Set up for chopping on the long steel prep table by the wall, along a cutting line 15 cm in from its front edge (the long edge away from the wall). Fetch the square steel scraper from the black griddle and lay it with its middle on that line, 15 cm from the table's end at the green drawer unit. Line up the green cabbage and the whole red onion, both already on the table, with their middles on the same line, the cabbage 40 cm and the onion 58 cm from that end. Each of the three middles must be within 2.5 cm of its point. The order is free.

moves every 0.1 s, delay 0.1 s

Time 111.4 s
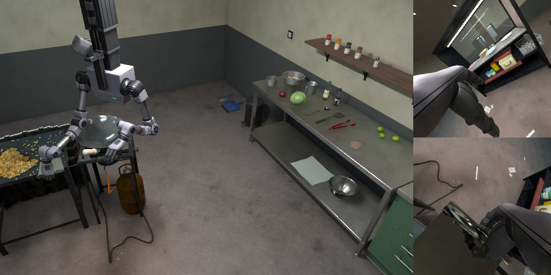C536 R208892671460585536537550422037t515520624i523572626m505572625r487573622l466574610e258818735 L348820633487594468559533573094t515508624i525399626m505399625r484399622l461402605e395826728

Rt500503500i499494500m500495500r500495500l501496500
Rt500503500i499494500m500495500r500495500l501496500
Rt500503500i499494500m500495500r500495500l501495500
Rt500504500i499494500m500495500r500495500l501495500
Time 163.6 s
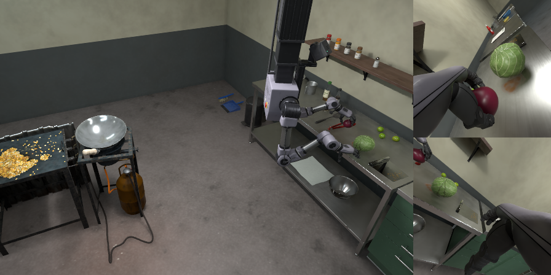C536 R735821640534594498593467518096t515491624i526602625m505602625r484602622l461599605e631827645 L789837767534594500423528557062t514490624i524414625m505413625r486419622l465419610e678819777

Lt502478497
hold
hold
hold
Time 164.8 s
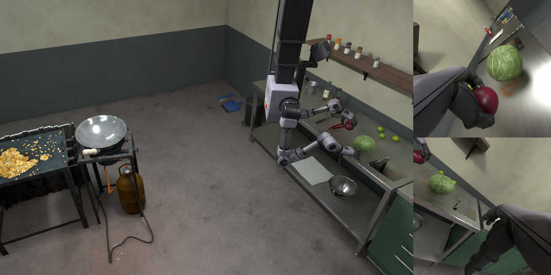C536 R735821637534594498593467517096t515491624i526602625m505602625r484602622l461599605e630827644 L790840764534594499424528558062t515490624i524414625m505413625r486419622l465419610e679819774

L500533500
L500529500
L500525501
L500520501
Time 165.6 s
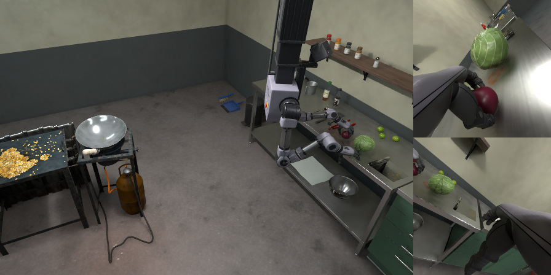C536 R735821637534594498593467517096t515491624i526602625m505602625r484602622l461599605e630827644 L790861765534594499424528558062t515490624i524414625m505413625r486419622l465419610e676820774

hold
Lt501489499i500506500m500504499r500501500
Lt500501500i500501500m500501500r500501500
Li500499500m500499500r500499500l500499500
hold
Lt500499500i500499500m500499500r500498500l500498500
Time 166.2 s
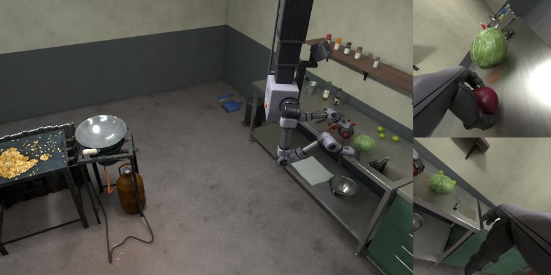C536 R735821637534594498593467517096t515491624i526602625m505602625r484602622l461599605e630827644 L790861764534594499424528558066t515493624i524413625m505412625r486419622l465419610e676820773

Lt500501500i500499500m500499500r500498500l500498500
Lt500505500i500495500m500495500r500495500l499495500
Lt500510500i501491500m500491500r499488500l499493499
Lt500511500i501490500m500489500r499486500l498491498
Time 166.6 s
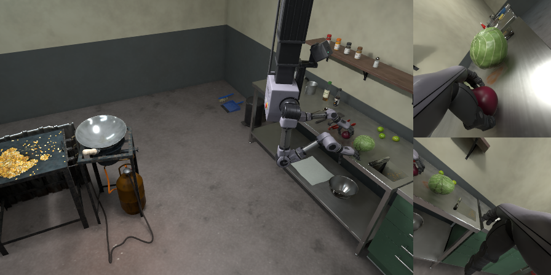C536 R735821637534594498593467517096t515491624i526602625m505602625r484602622l461599605e630827644 L790861765534594499424528558072t515495624i525409625m505408625r486414622l464414610e676820773

L500500500t500511500i501491500m500490500r499487500l498490497
Lt500506500i500496500m500495500l498491496
Lm500499500l499495498
L499496500m500502500
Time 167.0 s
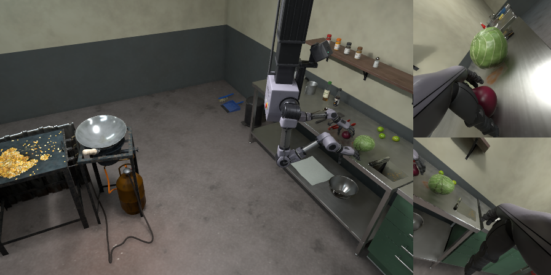C536 R735821637534594498593467517096t515491624i526602625m505602625r484602622l461599605e630827644 L790861765534594499424528558095t515508624i526399625m505397625r484399622l462405607e676820773

L496489500
L493480500m500501500
L490473501
L488465501
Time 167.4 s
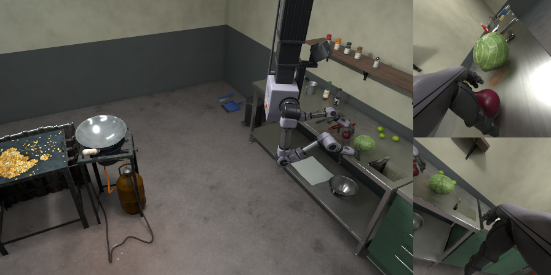C536 R735821637534594498593467517096t515491624i526602625m505602625r484602622l461599605e630827644 L788855765534594499424528558094t515507624i525399625m505399625r484399622l461402605e675821774

L486458501
L485453501
L486454501
L488459502
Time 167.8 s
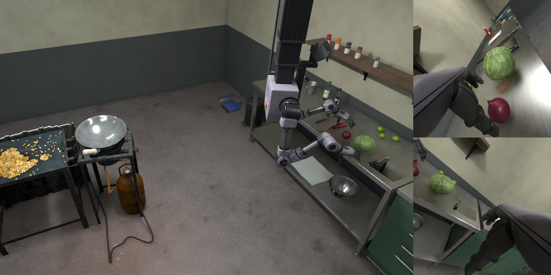C536 R735821637534594498593467517096t515491624i526602625m505602625r484602622l461599605e630827644 L782837765535594499424528558094t515507624i525399625m505399625r484399622l461402605e671822776

L491466502
L494473501
L496480500
L497488500
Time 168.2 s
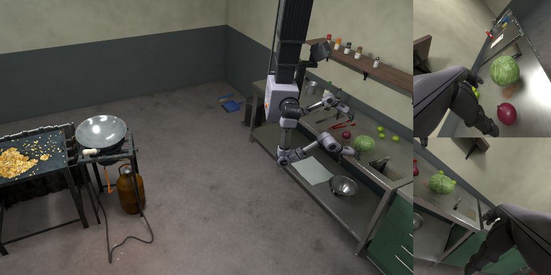C536 R735821637534594498593467517096t515491624i526602625m505602625r484602622l461599605e630827644 L778824766534594499424528558094t515507624i525399625m505399625r484399622l461402605e672821779

hold
hold
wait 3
L500500501
hold
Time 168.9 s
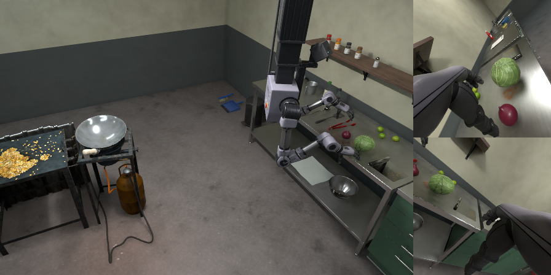C536 R735821637534594498593467517096t515491624i526602625m505602625r484602622l461599605e630827644 L777822766534594499424528558094t515507624i525399625m505399625r484399622l461402605e673821779

L500500501
hold
hold
hold
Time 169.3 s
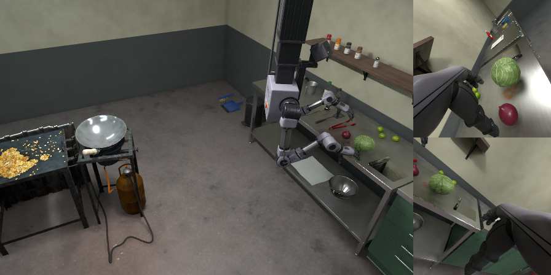C536 R735821637534594498593467517096t515491624i526602625m505602625r484602622l461599605e630827644 L777822766534594499424528558094t515507624i525399625m505399625r484399622l461402605e673821780

hold
hold
hold
hold
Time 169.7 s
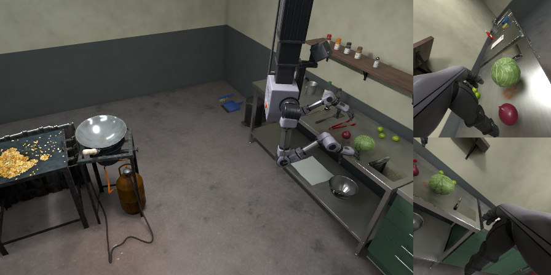C536 R735821637534594498593467517096t515491624i526602625m505602625r484602622l461599605e630827644 L777822766534594499424528558094t515507624i525399625m505399625r484399622l461402605e673821780

hold
hold
hold
hold
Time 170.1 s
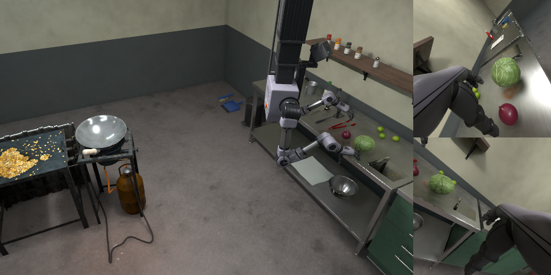C536 R735821637534594498593467517096t515491624i526602625m505602625r484602622l461599605e630827644 L777822766534594499424528558094t515507624i525399625m505399625r484399622l461402605e673821780

done
